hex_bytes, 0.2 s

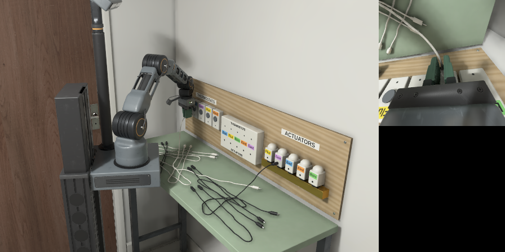R -13 677 1986, 6 100 3, -52 0 85, 12. Base. Camera 837, 0 35 94, 100 0 0

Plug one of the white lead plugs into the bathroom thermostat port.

7D28048007F677A807FFF800800800
